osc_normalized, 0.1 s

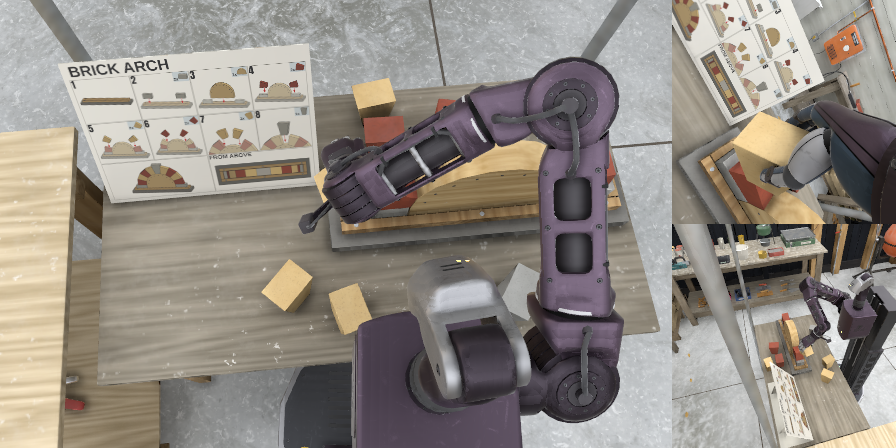R 369 96 1018, 6 -24 -97, 92 39 -4, 49, tips 14 10 105, 18 72 106, 4 72 105, -11 71 102, -23 67 91. Base. Camera 6 105 1873, 32 1 -95, 2 -100 0

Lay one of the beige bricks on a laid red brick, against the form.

[0.041, -0.089, -0.037, -0.075, -0.024, -0.071, 0.16, 0.000, 0.000, 0.000, 0.000, 0.000, 0.000, 0.000, 0.000, 0.000, 0.000, 0.000, 0.000, 0.000, 0.000, 0.000, 0.000, 0.000, 0.000]
